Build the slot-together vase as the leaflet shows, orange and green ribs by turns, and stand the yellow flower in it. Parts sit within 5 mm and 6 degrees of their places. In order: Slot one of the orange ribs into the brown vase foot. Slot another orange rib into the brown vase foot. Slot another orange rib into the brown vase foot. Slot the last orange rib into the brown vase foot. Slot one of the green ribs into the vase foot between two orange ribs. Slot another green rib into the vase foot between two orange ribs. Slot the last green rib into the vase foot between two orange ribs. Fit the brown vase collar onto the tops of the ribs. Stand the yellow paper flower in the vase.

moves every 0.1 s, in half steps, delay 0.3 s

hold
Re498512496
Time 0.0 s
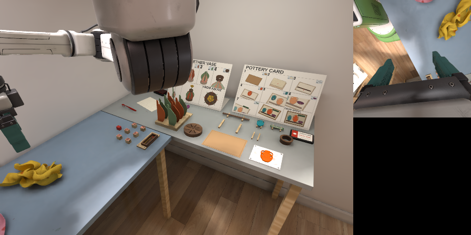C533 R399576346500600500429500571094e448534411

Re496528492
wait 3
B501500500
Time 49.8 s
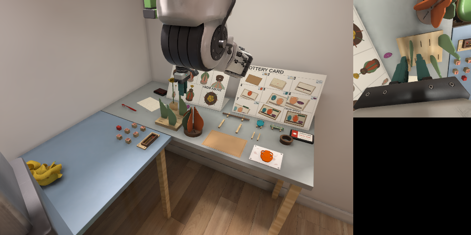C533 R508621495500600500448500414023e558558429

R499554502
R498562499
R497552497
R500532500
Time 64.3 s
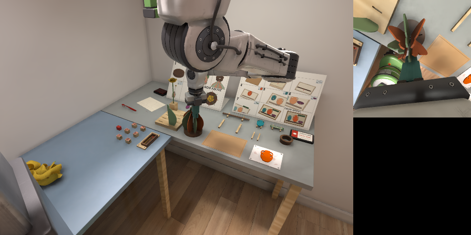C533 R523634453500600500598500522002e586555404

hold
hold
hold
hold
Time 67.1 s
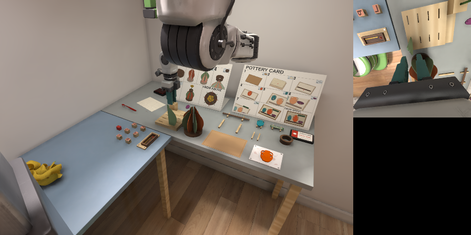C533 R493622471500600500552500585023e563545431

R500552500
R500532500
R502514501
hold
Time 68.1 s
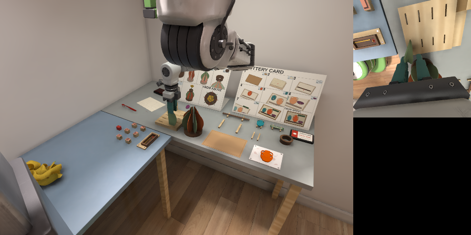C533 R493636471500600500552500585023e561553430

hold
hold
hold
R500486500
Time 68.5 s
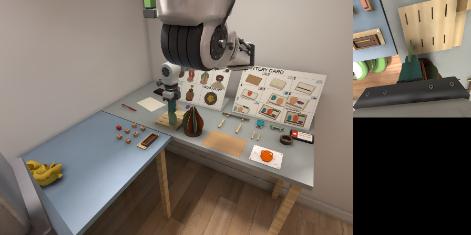C533 R493636471500600500552500585003e561553430

R501468498e508490499
R511440493
R520416488
R534396481
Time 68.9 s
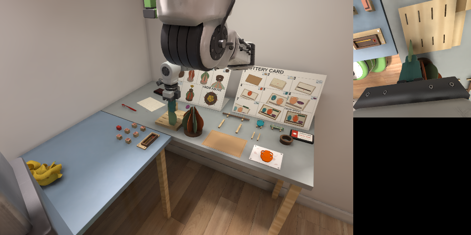C533 R493634471500600500552500585002e561552430

R544390474
R555390473500494500500
R566396476498484499500
R585414484498464499500e565448445
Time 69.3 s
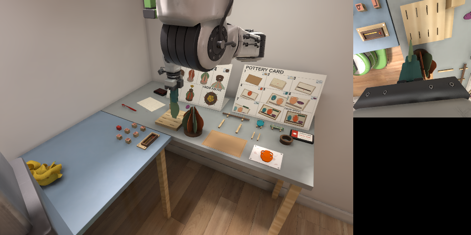C533 R498616468500600501552500585002e568544428

R602436492498444499500
R610472504499426502500
R606506512500418500500
R582546510500430500500
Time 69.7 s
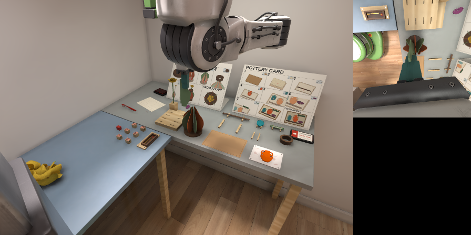C533 R514596463500600501536499593002e581531420

R553578504500450497500
R518604500498474499500
R497616497500490500500
R487610494
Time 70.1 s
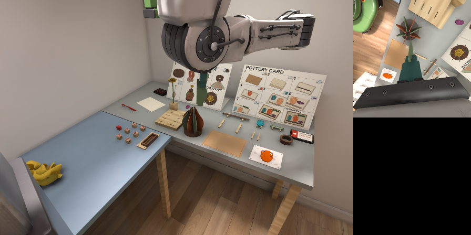C533 R533600465499600500486500599002e590529407

R487592494e483560502
R493562497
R494538498
R498518499
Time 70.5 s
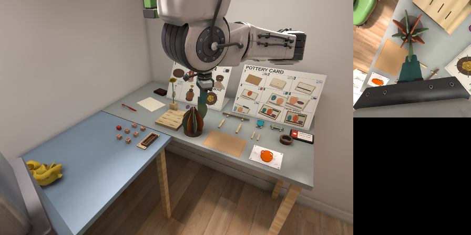C533 R533623464500600499478501597002e589541407

hold
hold
hold
R493502502
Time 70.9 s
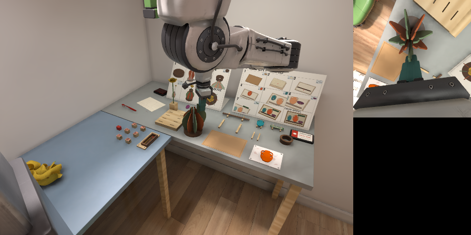C533 R532630464500600500478500598002e587547407

R487504503
R487506500
R491506498
R496506499
R499506502
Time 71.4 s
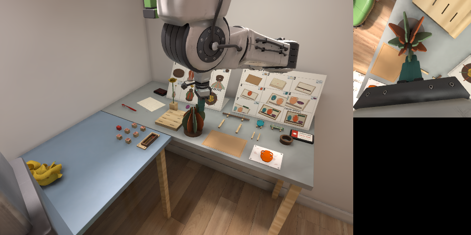C533 R530631464500600500478500598002e586547408

R500506500
R500506500
R500504500
hold
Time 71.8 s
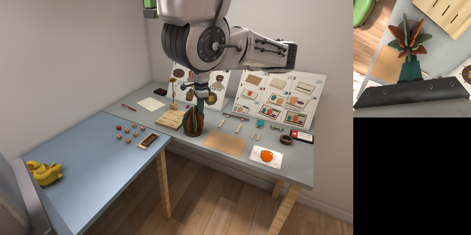C533 R530632464500600500478500598002e585548408

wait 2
R500506500
R500514500
R500514500
R501508498501500498511
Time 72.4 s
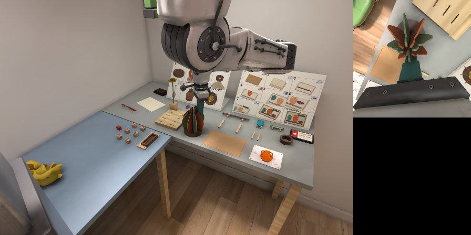C533 R530633464500600500478500598002e585549408

hold
R500502500500500500500
hold
hold
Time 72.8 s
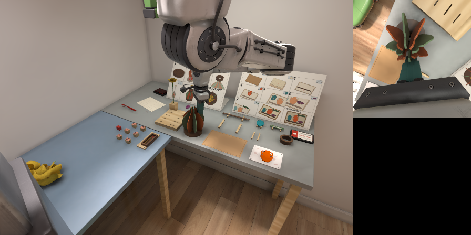C533 R530635464500600500478500598002e585550408

hold
hold
hold
R500496500
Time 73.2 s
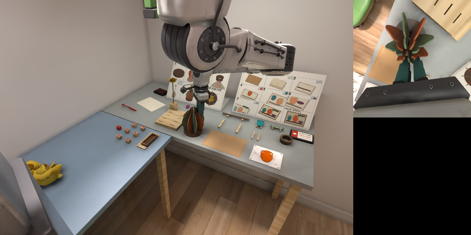C533 R530636464500600500478500598013e585550408

R500484500
R500468500
R501444498
R505428497500502500540
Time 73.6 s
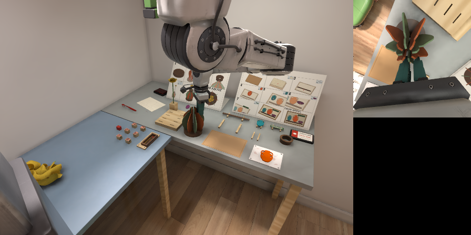C533 R530635464500600500478500598013e585550408

R526436490500504500540
R554462484500506500540
R584492476500510500540
R605516469500514500540e542504420
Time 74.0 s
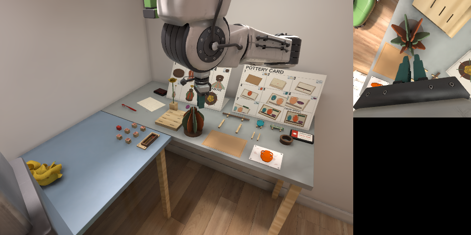C533 R531623464500600500479500598013e587544408

R617528467500516500540e538510415
R619532465500516500500e531512417
R617530467500516500500
R617530467500516500500
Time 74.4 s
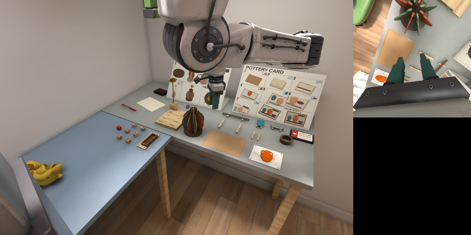C533 R549623458500600500487500599043e595541396

R619532465500514500500
R619532465500514500500
R619530465498516499500
R617530467498516499500
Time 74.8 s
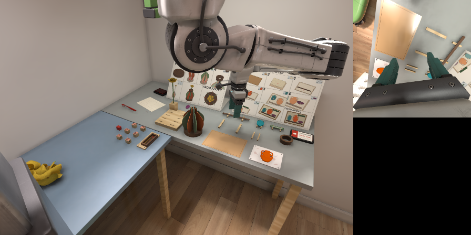C533 R573629451500600500498500600070e600543380

R619530468501516498500
R619530465501516498500
R619530465501516498500
R616530468500514500500
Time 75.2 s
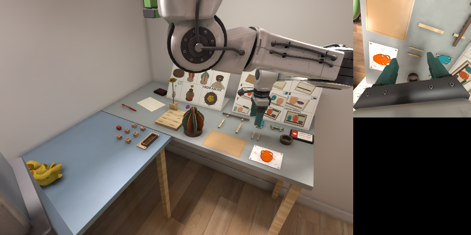C533 R598636444500600500509500600070e602545369

R606528471500514500500
R591524474500512500500
R565516481501508498500
R540510489500506497500
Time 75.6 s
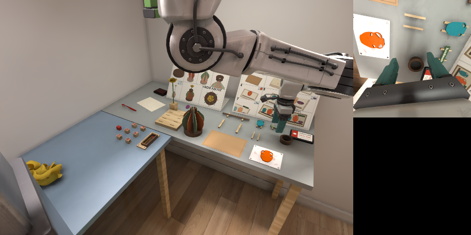C533 R623643437499600500520500598070e601549365

R519504495
hold
hold
hold
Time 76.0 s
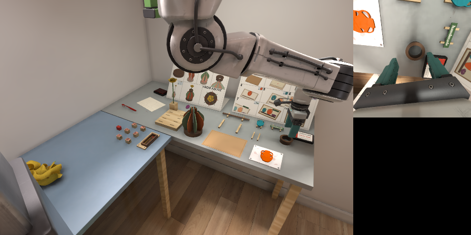C533 R635646433500600500526500597070e600552367

R499510504
R499522507
R498542512
R498556512
R498558509
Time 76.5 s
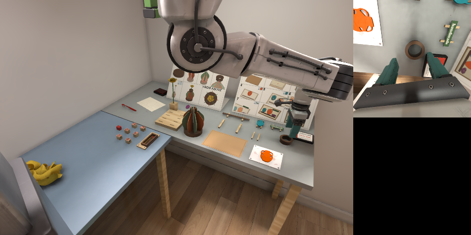C533 R635647433500600500526500597070e600552368

R499550504
R500534500
R500522500
hold
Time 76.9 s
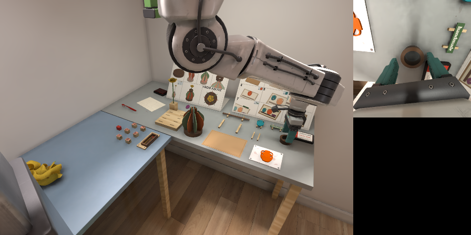C533 R635657435500600500526500597070e596559374

R500502500
hold
hold
hold
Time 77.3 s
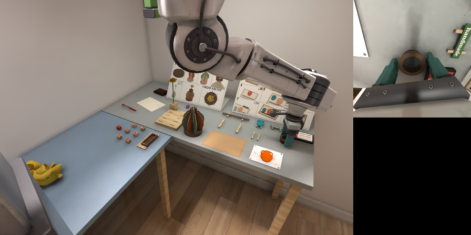C533 R635662435500600500526500597070e594563377

R500500500500500500460
R500500500500500500460
R500498500500500500460
R500498500
R500498500500500500460
R500500500500500500460
R500500500500500500490
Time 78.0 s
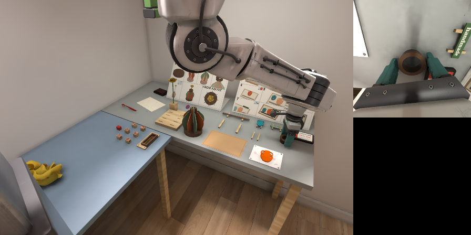C533 R635662435500600500526500597064e594562377

R500500500500500500490
R498500499500500500490
hold
hold
R500500500
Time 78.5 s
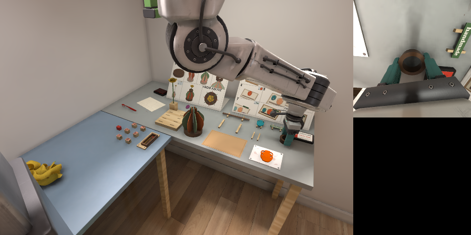C533 R635662435500600500526500597055e593562377

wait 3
R500484500
R500464500
R494432501
R479408504
R450402511e529444449
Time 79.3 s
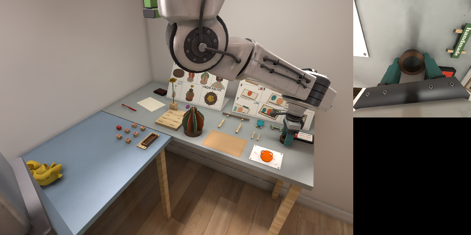C533 R635662435500600500526500597055e594562376

R418412518e523450459
R393432524
R380450527
R375466527
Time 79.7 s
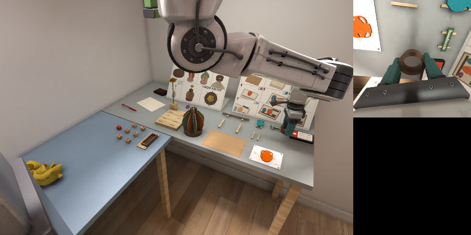C533 R631645436501600500526500597055e600551368

R374470529
R371470529
R374470529
R374472529
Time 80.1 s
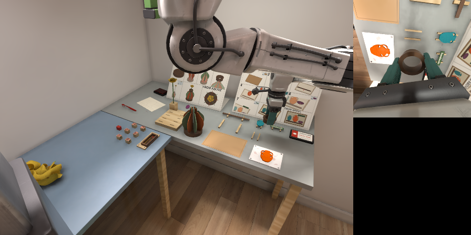C533 R607634442501600500526500597055e603544365

R374472529e489500555
R374472529
R374472529
R374472529
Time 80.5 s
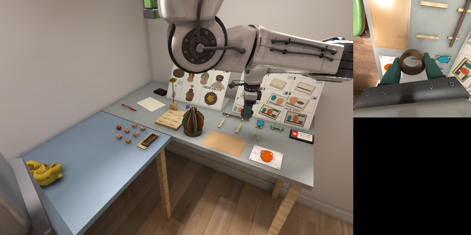C533 R581628448501600500526500597055e602541373

R375470527
R375472527
R375478527
R386488526e448518579
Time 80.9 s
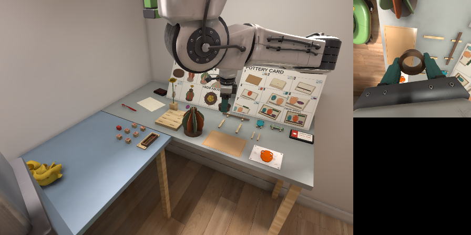C533 R555622454501600500526500597055e598541388

R406500521e454520563
R437512514502500501500
R467518506
R487514503
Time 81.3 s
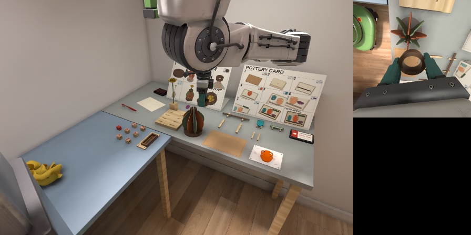C533 R529617460501600500526500597055e589542406

R497506500
hold
hold
hold
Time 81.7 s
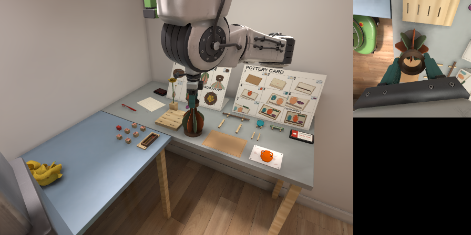C533 R520620462500600500526500597055e584545412

R500508500
R501516498
R501524498
R501526498
R500528500
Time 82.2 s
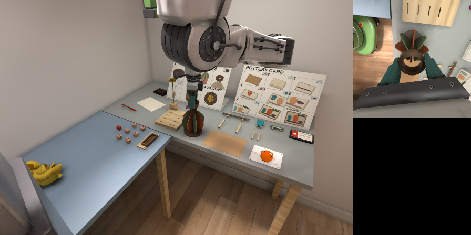C533 R520622462500600500526500597055e584545412

R498526499
R498520499
R500512500
R500506500
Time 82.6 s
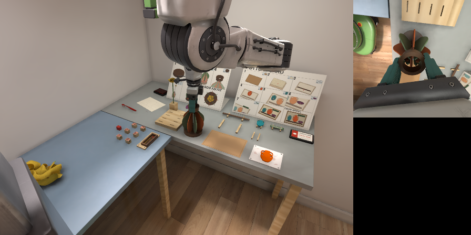C533 R521627462500600500526500597055e583548412

hold
hold
R500502500500500500515
R500500500
hold
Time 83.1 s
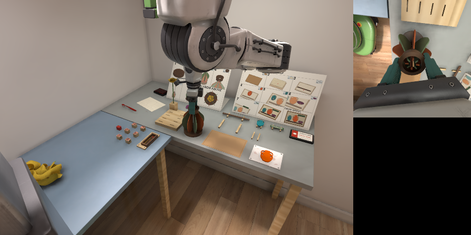C533 R520629462500600500526500597055e582549412

hold
hold
hold
hold
hold
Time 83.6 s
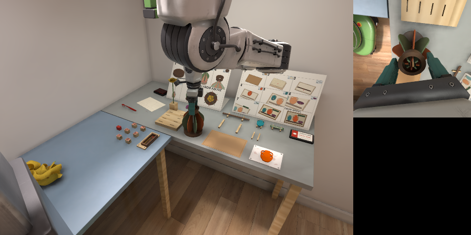C533 R520629462500600500526500597070e582549412

R500486500
R499470502
R495452509
R488442524
R474438554
R460440584
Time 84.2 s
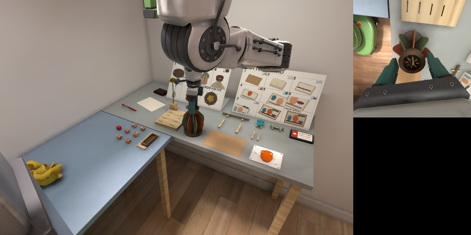C533 R520627462500600500526500597070e583548412

R451446599
R448452605
R447454606
R447454606
